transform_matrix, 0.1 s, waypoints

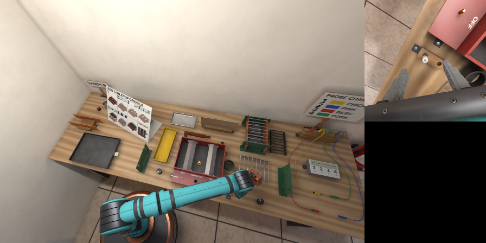R 450 -566 960, 0 0 -100, 62 78 0, 68. Base. Camera 240 -417 1957, 46 24 -86, 35 -94 -7
matrix: -0.782 0.624 -0.001 0.450 0.624 0.782 0.003 -0.566 0.003 0.002 -1.000 0.960; gripper: 0.068
base: 0.000 0.000 0.000

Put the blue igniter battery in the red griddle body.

matrix: -0.782 0.624 -0.001 0.450 0.624 0.782 0.003 -0.566 0.003 0.002 -1.000 0.946; gripper: 0.032
